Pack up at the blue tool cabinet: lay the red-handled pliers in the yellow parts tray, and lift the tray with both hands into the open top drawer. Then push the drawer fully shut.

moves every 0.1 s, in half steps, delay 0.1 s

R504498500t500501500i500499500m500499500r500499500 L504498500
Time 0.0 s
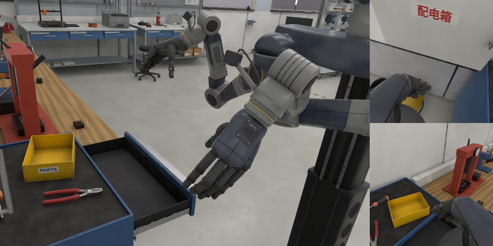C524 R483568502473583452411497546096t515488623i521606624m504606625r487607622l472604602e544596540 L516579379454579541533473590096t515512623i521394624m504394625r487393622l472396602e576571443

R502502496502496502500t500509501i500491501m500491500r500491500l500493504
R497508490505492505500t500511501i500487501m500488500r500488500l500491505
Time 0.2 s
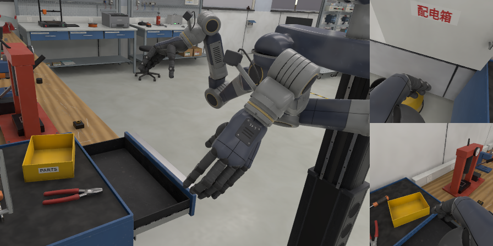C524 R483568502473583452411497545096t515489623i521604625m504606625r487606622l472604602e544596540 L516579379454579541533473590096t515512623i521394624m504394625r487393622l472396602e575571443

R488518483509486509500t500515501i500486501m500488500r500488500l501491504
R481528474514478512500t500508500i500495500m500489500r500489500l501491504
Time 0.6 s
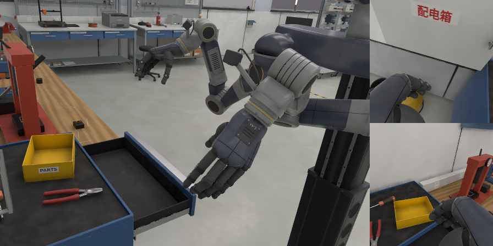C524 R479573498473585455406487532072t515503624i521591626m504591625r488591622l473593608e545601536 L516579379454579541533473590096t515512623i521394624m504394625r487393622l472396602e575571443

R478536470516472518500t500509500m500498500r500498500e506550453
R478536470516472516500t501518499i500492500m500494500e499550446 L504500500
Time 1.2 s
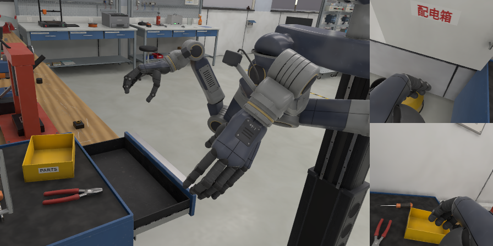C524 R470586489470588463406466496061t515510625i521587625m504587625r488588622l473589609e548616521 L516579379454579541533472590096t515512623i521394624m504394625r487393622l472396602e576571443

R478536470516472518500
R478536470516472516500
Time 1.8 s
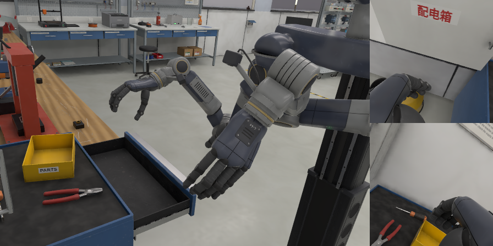C524 R461599479465588469421454459066t515506625i521587625m504587625r488588622l473589609e551622514 L516579379454579541533473590096t515512623i521394624m504394625r487393622l472396602e576571443

R478536470518472518500
R478536470516472516500
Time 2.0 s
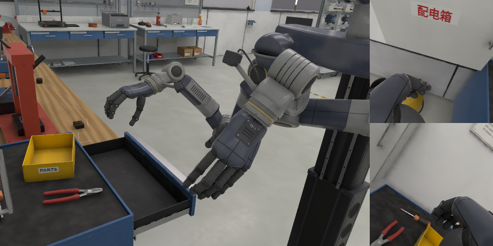C524 R458603476462588471429452448066t515506625i521587625m504587625r488588622l473589609e551622513 L516579379454579541533473590096t515512623i521394624m504394625r487393622l472396602e576571443

R478536470516472516500
R479536472516472516500e489494505
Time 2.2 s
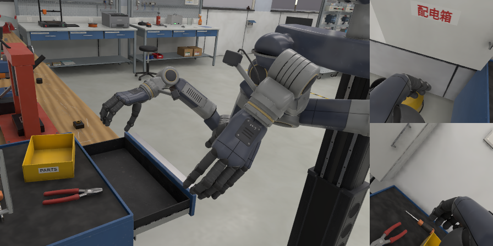C524 R455607472460587472438452438066t515506625i521587625m504587625r488588622l473589609e550622512 L516579379454579541533473590096t515512623i521394624m504394625r487393622l472396602e576571443

R478536470516472516500e485492508
R477534473516472518500
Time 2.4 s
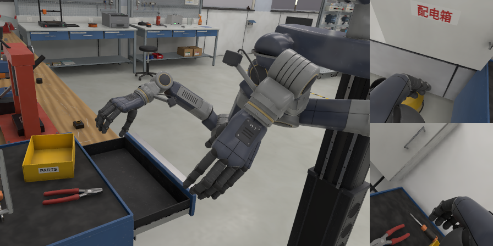C524 R453612469458587473449453428066t515506625i521587625m504587625r488588622l473589609e549622513 L516579379454579541533473590096t515512623i521394624m504394625r487393622l472396602e576571443

R477534473516472518500
R478536470518472516500
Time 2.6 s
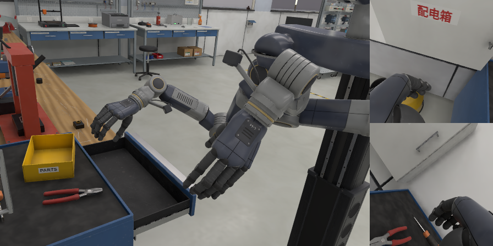C524 R449616466455585473460454420066t515506625i521587625m504587625r488588622l473589609e547621513 L516579379454579541533473590096t515512623i521394624m504394625r487393622l472396602e576571443

R478536470518472516500
R479536472516474516500
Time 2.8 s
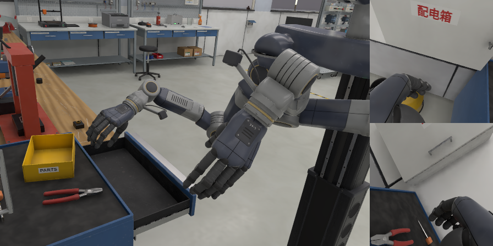C524 R447620463453584474472458414066t515506625i521587625m504587625r488588622l473589609e544620513 L516579379454579541533473590096t515512623i521394624m504394625r487393622l472396602e576571443

R479536472516474518500
R478536470516472518500
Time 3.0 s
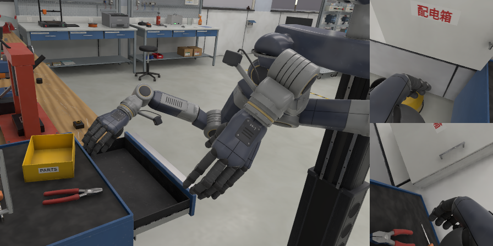C524 R444624460450583474484462409066t515506625i521587625m504587625r488588622l473589609e541618513 L516579379454579541533473590096t515512623i521394624m504394625r487393622l472396602e576571443

R478534470516472516500
R479536472518472516500
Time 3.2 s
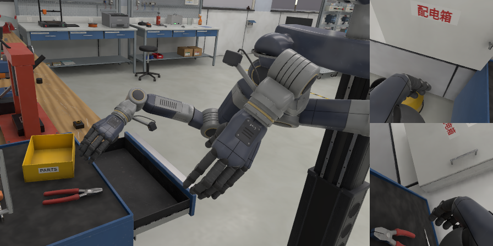C524 R441629456448581474496467406066t515506625i521587625m504587625r488588622l473589609e537617512 L516579379454579541533473590096t515512623i521394624m504394625r487393622l472396602e576571443

R479536472518472516500
R477536473516472516500
